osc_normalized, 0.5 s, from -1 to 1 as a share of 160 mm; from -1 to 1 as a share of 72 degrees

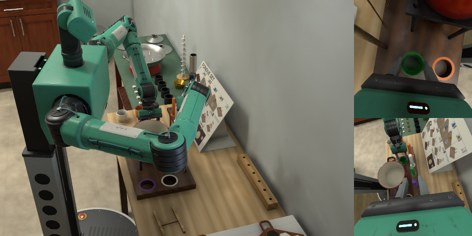R 471 65 343, -21 61 -77, 95 31 -1, 28. L 310 271 53, 14 -44 -88, -95 -32 1, 56. Base. Camera 478 -1348 1309, -2 81 -58, 100 4 2

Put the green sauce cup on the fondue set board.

[0.000, 0.000, 0.000, 0.000, 0.000, 0.000, 0.49, 0.003, 0.001, -0.022, 0.000, 0.000, 0.000, 0.04, 0.000, 0.000, 0.000]
